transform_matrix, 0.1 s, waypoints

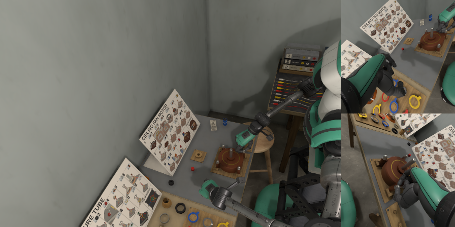R 348 -41 59, -2 0 -100, 76 65 -1, 1, tips 18 35 106, 18 59 109, 6 43 69, -10 40 61, -21 40 55. L 400 319 188, -11 -14 -98, -82 58 1, 31, tips 16 -15 107, 16 -78 108, 6 -44 75, -10 -40 66, -22 -39 59. Base. Camera 238 836 1235, 37 -62 -70, -91 -39 -13
right matrix: -0.646 0.763 -0.017 0.348 0.764 0.646 -0.001 -0.041 0.010 -0.014 -1.000 0.059; gripper: 0.001; thumb: 0.018 0.035 0.106; index: 0.018 0.059 0.109; middle: 0.006 0.043 0.069; ring: -0.010 0.040 0.061; little: -0.021 0.040 0.055
left matrix: -0.567 -0.816 -0.110 0.400 -0.804 0.577 -0.139 0.319 0.178 0.010 -0.984 0.188; gripper: 0.031; thumb: 0.016 -0.015 0.107; index: 0.016 -0.078 0.108; middle: 0.006 -0.044 0.075; ring: -0.010 -0.040 0.066; little: -0.022 -0.039 0.059
base: 0.000 0.000 0.000

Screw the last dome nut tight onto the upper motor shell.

right matrix: -0.203 0.979 -0.012 0.347 0.979 0.203 -0.005 -0.041 -0.003 -0.013 -1.000 0.061; gripper: 0.000; thumb: 0.019 0.047 0.100; index: 0.020 0.047 0.101; middle: 0.006 0.043 0.067; ring: -0.010 0.040 0.059; little: -0.020 0.040 0.055
left matrix: -0.567 -0.816 -0.110 0.400 -0.804 0.577 -0.140 0.319 0.177 0.009 -0.984 0.189; thumb: 0.016 -0.015 0.108; ring: -0.010 -0.041 0.066; little: -0.021 -0.039 0.060
base: 0.000 0.000 -0.001
